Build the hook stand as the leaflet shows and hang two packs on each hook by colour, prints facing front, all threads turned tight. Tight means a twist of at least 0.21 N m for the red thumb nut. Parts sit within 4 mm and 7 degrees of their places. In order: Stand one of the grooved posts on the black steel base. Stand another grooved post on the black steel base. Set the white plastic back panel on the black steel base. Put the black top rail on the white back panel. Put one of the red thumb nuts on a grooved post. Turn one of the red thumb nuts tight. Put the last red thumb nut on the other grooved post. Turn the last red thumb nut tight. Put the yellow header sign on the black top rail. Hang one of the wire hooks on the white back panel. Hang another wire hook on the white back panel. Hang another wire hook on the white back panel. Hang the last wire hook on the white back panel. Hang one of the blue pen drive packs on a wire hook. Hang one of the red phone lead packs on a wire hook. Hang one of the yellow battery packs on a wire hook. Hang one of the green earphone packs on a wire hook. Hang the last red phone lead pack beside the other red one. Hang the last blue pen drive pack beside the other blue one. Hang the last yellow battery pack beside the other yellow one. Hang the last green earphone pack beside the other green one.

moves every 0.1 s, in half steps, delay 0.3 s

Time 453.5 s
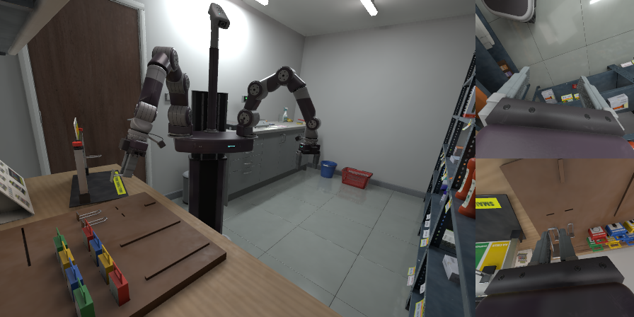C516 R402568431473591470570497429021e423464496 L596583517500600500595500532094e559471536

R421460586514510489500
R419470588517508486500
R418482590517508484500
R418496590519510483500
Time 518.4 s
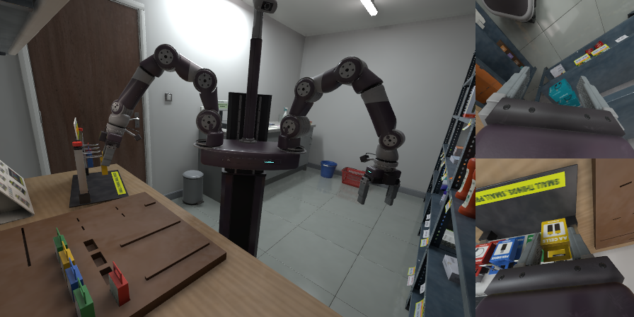C516 R368574458471594480557500418051e429469476 L631583426500600500600500507094e600471454

R476498483
R478500486
R486502491
R497504497
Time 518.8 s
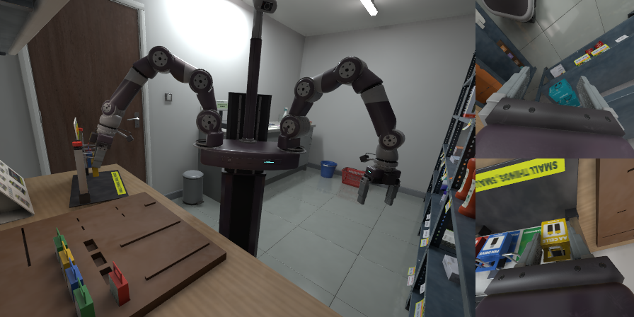C516 R362574454472594480557500418051e425471473 L631583426500600500600500507094e600471454

hold
hold
hold
hold
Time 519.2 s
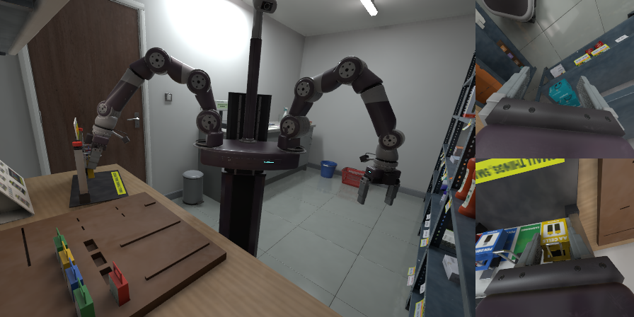C516 R360575452471594480557500418051e424473473 L631583426500600500600500507094e600471454

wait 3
R502500502500500500510
R502500500500500500508
hold
hold
R500498502
hold
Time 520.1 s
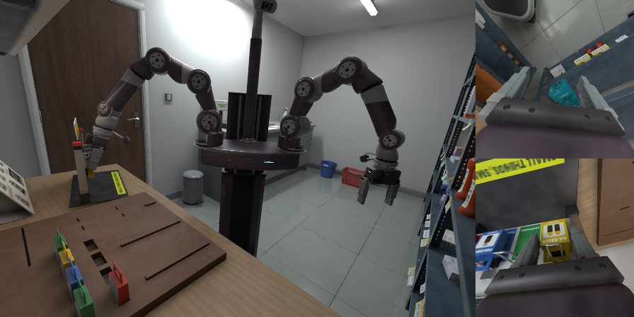C516 R360575452471594480557500418059e424473473 L631583426500600500600500507094e600471454

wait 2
R512472508
R526446517
R551442527
R575446530500498498500
